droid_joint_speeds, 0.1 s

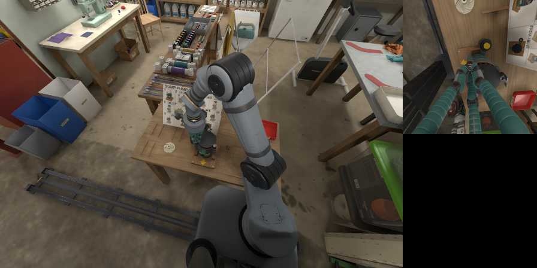R joints -16 -40 33 116 -10 36 104, 398 317 215, 0 -1 -100, 84 55 -1, 15. Torso joints 914. Base. Head 15 57. Camera 7 186 914, 52 14 -84, 25 -97 0

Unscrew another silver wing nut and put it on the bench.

[0.16, -0.21, 0.02, -0.05, -0.01, 0.01, -2.05, 1.00, 0.000, 0.000, 0.000, 0.00, 0.00, 0.00]
